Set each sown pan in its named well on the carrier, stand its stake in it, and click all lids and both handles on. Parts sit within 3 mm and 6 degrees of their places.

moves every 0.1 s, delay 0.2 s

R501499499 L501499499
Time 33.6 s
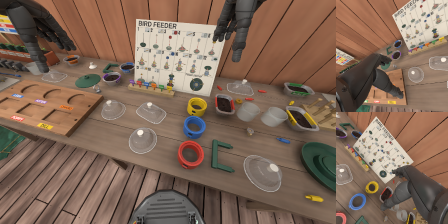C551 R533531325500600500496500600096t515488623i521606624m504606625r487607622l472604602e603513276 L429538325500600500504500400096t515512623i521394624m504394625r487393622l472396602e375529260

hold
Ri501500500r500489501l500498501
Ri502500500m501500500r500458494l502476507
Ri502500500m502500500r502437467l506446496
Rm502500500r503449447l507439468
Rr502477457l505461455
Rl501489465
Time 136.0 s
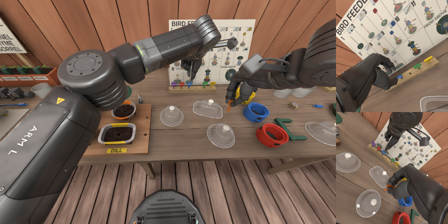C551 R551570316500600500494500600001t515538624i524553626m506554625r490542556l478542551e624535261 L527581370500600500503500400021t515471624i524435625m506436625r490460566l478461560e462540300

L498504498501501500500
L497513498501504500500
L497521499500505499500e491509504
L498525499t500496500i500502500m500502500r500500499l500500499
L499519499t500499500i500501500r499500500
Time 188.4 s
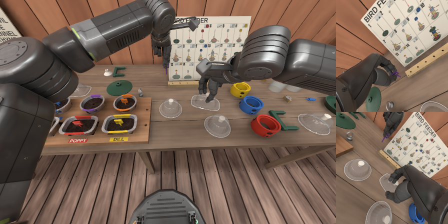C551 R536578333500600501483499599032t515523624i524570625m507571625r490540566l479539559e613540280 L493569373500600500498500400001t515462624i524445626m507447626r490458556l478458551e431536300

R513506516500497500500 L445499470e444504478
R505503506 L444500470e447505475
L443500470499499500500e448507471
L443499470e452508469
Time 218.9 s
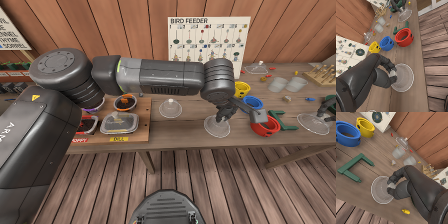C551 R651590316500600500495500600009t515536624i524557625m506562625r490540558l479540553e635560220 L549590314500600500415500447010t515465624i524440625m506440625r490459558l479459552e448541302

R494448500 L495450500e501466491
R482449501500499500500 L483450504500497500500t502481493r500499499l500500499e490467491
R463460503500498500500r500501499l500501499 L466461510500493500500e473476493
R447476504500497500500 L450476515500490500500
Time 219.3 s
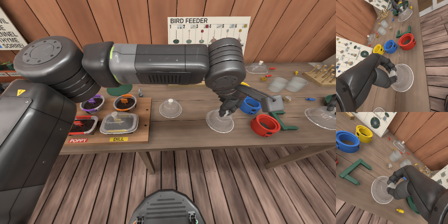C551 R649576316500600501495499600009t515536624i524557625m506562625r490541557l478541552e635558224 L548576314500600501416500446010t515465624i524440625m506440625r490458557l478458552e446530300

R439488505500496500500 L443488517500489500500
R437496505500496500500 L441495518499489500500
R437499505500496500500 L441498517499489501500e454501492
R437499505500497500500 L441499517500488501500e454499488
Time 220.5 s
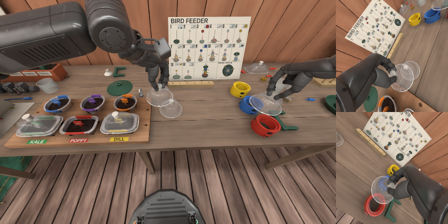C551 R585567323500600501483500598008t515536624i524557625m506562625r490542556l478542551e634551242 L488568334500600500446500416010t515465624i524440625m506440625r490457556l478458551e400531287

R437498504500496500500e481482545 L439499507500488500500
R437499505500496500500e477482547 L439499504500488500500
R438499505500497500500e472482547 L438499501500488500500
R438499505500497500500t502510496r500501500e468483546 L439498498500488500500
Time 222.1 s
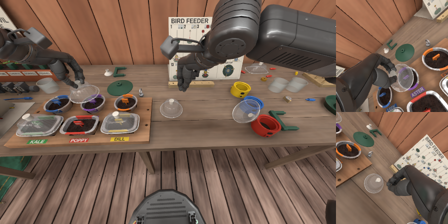C551 R512567330499600500470500595000t515544624i524551626m506552625r490540563l479539557e598532291 L416567336500600500493500400010t515465624i524440625m506441625r490457556l478458551e368542252

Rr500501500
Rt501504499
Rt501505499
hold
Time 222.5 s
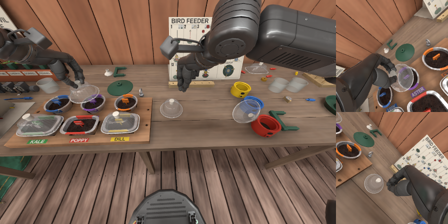C551 R512567330499600500469500595000t515543624i524551626m506553625r490541561l479540555e598532291 L416568336500600500493500400010t515465624i524440625m506441625r490457556l478458551e368542252

R500500500500501500500 L501496499
R496505503500505500500t500499499i500503500m500503500r500500501l500500501 L501486499
R490513507500509500500t500488501i502512501m500511501r500500502l500500502 L498476499
R483521511500514500500t500481500i501513499m500516500r500498503l500500503 L483477498500496500500
R480525514500516500500t500482500i500515499m500514500r500499503l500500502 L465486496500493500500
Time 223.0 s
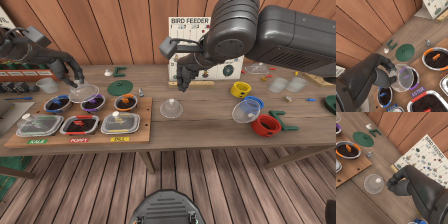C551 R511569331500600500473500596000t515543624i524553626m506554625r490541562l479540556e595532293 L416565336500600500493500400010t515465624i524440625m506441625r490457556l478458551e368541253

R482525512500515500500i499510499l500500502 L451500494500490500500
R487521508501511500500r500500502 L448509494500489500500
R494512504501506500500r500500501l500499501 L450515494500490500500
R499505501 L455516495500491500500
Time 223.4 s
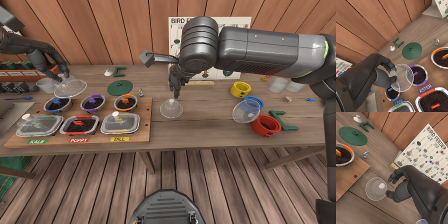C551 R505577335500600499490501600029t515524624i524568625m506570625r490540565l479540559e586533298 L405561335500600500501500400010t515465624i524440625m506441625r490457556l478458551e366542249

L465516496500493501500
L476514497500494501500
L488508498
hold
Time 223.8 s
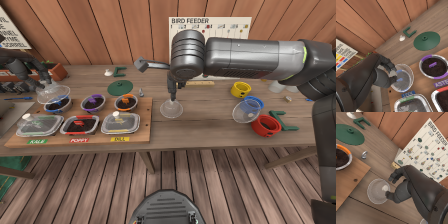C551 R503581336500600500496500600032t515523624i524570625m506570625r491540566l479539560e584535300 L387567334501600500513500401010t515465624i524440625m506441625r490457556l478458551e364547241

L501499499
hold
hold
hold
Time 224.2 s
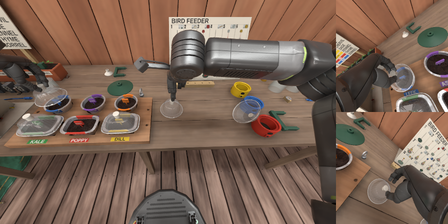C551 R503581336500600500496500600032t515523624i524570625m506570625r491540566l479539560e584535300 L384570333500600500516500401010t515465624i524440625m506441625r490457556l478458551e363548240

hold
hold
R502499499 L503498499
R503499499
Lm499509495
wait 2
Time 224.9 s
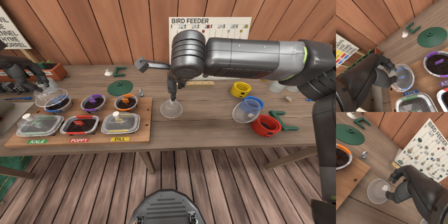C551 R504581336500600500495500600032t515523624i524570625m506570625r491540566l479539560e584535300 L384570333500600500516500401010t515465624i524440625m506441625r490457556l478458551e363548240

R500510499
R499520498t500503500i500499500m500498500e497507503
R499526498t500504500m500499500
R500522499t501510498i499496500m500496499r500501498l500500498
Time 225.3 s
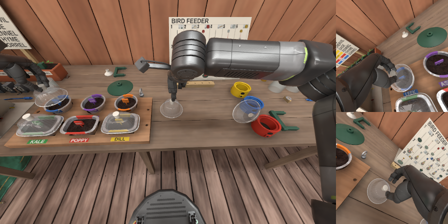C551 R504583337500600500496500600032t515523624i524570625m506570625r491540566l479539560e584536300 L384570333500600500516500401009t515465624i524440625m506441624r490457556l478458551e363548240

R501514499500500500500t500501500i500501500m500499500r500501500l501500500
Rt501507498i499497499m500496499r500500499l500500499
Rt500496501i500501501m500500501r500500501l500500501
Rt500498501i500499501m500499501 L501498499
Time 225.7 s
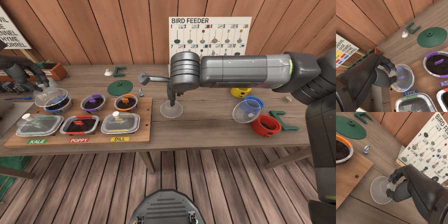C551 R503590336500600500495500600023t515530623i523567625m506567625r491540565l479539559e584539301 L384570333500600500516500401009t515465624i524440625m506441624r490457556l478458551e363548240

Rt499500502i500498501m500497501
Rt500503501i500495500m500495500
Rt500505500i500494500m500495500
Rt500506500i500494500m500495500
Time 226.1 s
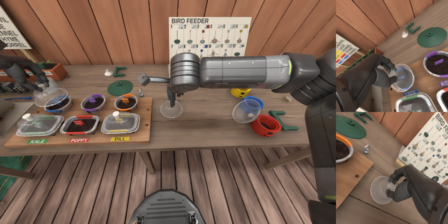C551 R503590336500600500496500600022t515529625i523566626m506565626r491540566l478539559e584539301 L384570333500600500516500401009t515465624i524440625m506441624r490457556l478458551e363548240

Rt500506500i500495500m500499500
Rt500506500i500499500
Rt500505498i500497499m500497499
Rt501513495i499493497m500492497r499500498l501500498
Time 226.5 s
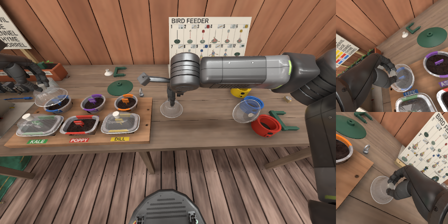C551 R503590336500600500496500600014t515532625i524561626m506562626r491540566l478539560e584539301 L384570333500600500516500401009t515465624i524440625m506441624r490457556l478458551e363548240

Rt502520492i498488496m499488495r500500497
Rt502522492i498488496m499488495l501500497
Rr500500497
Rr500500497l501500497
hold
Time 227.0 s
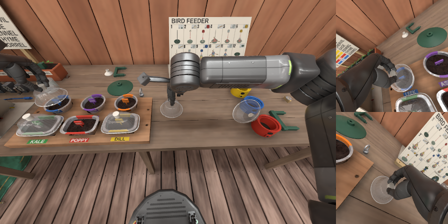C551 R503590336500600500496500600010t515535624i524559625m506560625r491540563l479539557e584539301 L384570333500600500516500401009t515465624i524440625m506441624r490457556l478458551e363548240

Rr500500497l500500498
Rl500500498
R501494499
R501482499r499501498l500501498
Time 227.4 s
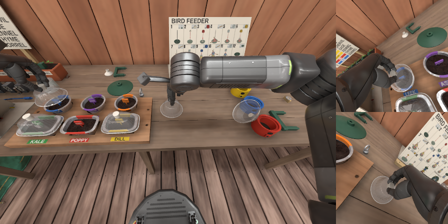C551 R503590336500600500496500600010t515535624i524559625m506560625r491540560l479539554e584539301 L384570333500600500516500401009t515465624i524440625m506441624r490457556l478458551e363548240

R500465499
R498451499e496474494
R488451499500497500500r500501499l500501499 Lt501481493i497511496m500508496
R470460499500493500500
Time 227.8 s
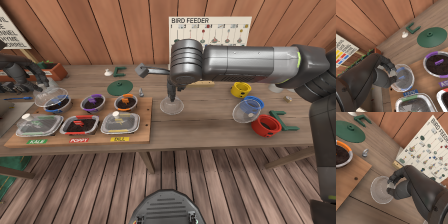C551 R503579336500600500496500600010t515535624i524559625m506560625r490541557l479540552e583534300 L384570333500600500516500401009t515465624i524440625m506441624r490457556l478458551e363548240

R455475499500489500500
R446487499500488500500r500501499l500501499
R443494499500487500500e455497508
R443498498500487500500e453499506
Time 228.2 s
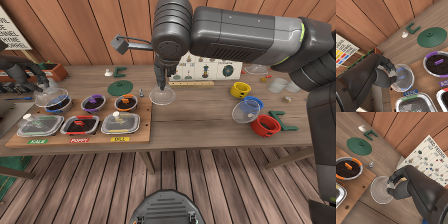C551 R491569337500600500486500599010t515535624i524559625m506560625r490542557l478541551e575529301 L384570333500600500516500401010t515465624i523440625m506441624r490457556l478458551e363548240

R445499498500487501500e454501504
R446500498501487501500
R453503498501489501500
R464505498501491501500
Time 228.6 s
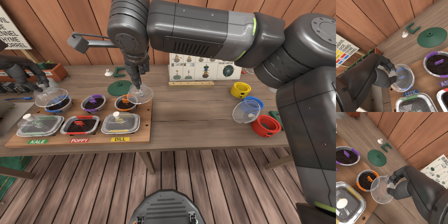C551 R468568336501600499469501595010t515535624i524559625m506560625r490542556l478542551e557528303 L385570333500600500516500401010t515465624i523440625m506441624r490457556l478458551e363548240

R478505499500495501500
hold
hold
hold
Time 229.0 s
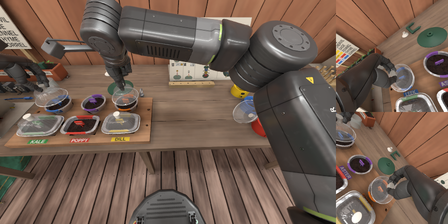C551 R455570336500600499459501591010t515535624i524559625m506560625r490542556l478542551e545530304 L385570333500600500516500401010t515465624i523440625m506441624r490457556l478458551e364548240

R501499499
hold
hold
L500507499501500499500
R502500499 L499514499502500498500
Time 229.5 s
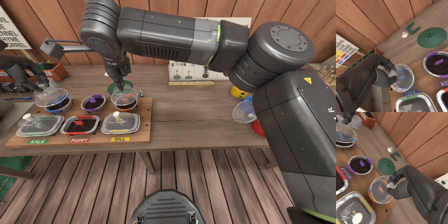C551 R455570336500600499459500591010t515535624i524559625m506560625r490542556l478542551e545531304 L385570333500600500516500401010t515465624i523440625m506441624r490457556l478458551e363548240

R501510497 L499518498t500481493
R501520496501500501500 L499516498501500498500
R501523496 L501513499
R502517499e501506502 L501510499
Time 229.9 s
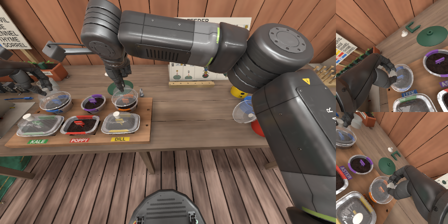C551 R455573336500600500459500591010t515535624i524559625m506560625r490542556l478542551e545531304 L384575333502600501516501401010t514465624i523440625m506441624r490457556l478458551e363550238

R501509499 L501505499t501488496i499508498m501506498
R501503499
Lm500506498
hold
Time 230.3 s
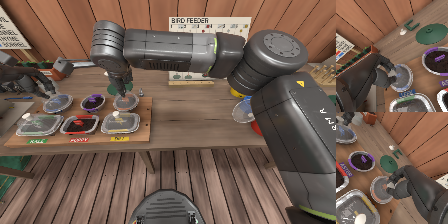C551 R455578335499600501459499591010t515535624i524559625m506560625r490542556l478542551e546534305 L384579333503600502516501401010t513465624i524440625m506440625r490457556l478458551e362551236

hold
L501503499
L501507499t502485495i498509497m500507497
L501511499t503483494i498510496m500508496
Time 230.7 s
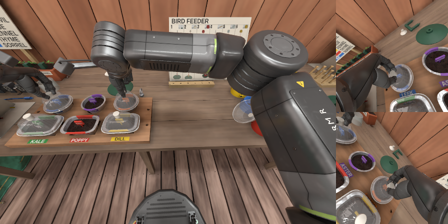C551 R455578336499600501459499591010t515535624i524559625m506560625r490542556l478542551e545534305 L384579333503600502516501401010t513465624i524441625m506440625r490457556l478458551e362551236

R501501499 L501514499t503481493i498511496m500509496
R501498499499502500500 Lt504480493i498510496
R500494500499504500500
R499493500499508500500 Lm499509496
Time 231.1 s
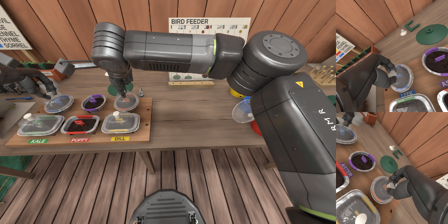C551 R455578336499600501460499591010t515535624i524559625m506560625r490542556l478542551e545534306 L384579334503600503516502401010t513465623i524440625m506440625r490457556l478458551e362552237

R500495501500512499500
R500498500500512500500 L501507499
R500500500500510500500 L500502499e499497499
R501503501500506500500 L500496500e499496500
